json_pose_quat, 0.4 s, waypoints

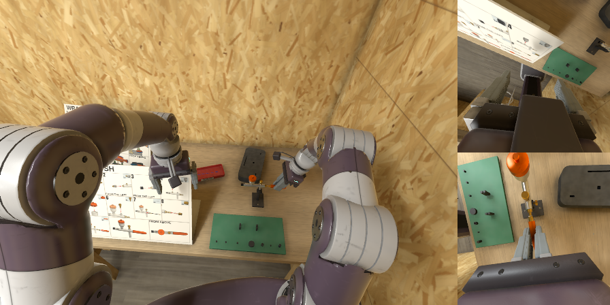R 468 -291 117, 10 37 -92, 97 -24 0, 11. L 407 71 291, 0 0 -100, 0 -100 0, 94. Base. Camera 22 -16 812, 68 -12 -72, -17 -99 0
{"right": {"position": [0.468, -0.291, 0.117], "rotation": [0.120, -0.773, -0.603, -0.157], "gripper": 0.011}, "left": {"position": [0.407, 0.071, 0.291], "rotation": [0.001, -1.000, 0.000, 0.001], "gripper": 0.094}, "base": [0.000, 0.000, 0.000]}

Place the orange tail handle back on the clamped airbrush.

{"right": {"position": [0.469, -0.288, 0.117], "rotation": [0.119, -0.773, -0.603, -0.155], "gripper": 0.006}, "left": {"position": [0.407, 0.072, 0.291], "rotation": [0.000, -1.000, 0.000, 0.001]}, "base": [0.000, 0.000, 0.001]}
